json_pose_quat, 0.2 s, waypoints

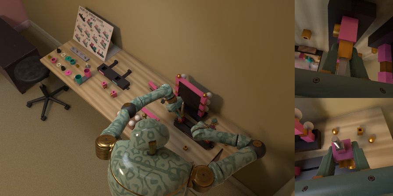R 475 -228 195, 66 -28 -70, -39 -92 0, 30. L 559 -28 100, -26 -62 -74, 92 -40 0, 22. Base. Camera -411 -201 1641, 54 23 -81, 35 -94 -3
{"right": {"position": [0.475, -0.228, 0.195], "rotation": [0.077, 0.902, -0.186, 0.382], "gripper": 0.030}, "left": {"position": [0.559, -0.028, 0.100], "rotation": [0.198, 0.780, 0.513, -0.299], "gripper": 0.022}, "base": [0.000, 0.000, 0.000]}

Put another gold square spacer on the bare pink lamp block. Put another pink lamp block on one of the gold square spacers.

{"right": {"position": [0.475, -0.228, 0.161], "rotation": [0.079, 0.896, -0.185, 0.395], "gripper": 0.026}, "left": {"rotation": [0.198, 0.780, 0.513, -0.298], "gripper": 0.019}, "base": [0.000, 0.000, 0.001]}
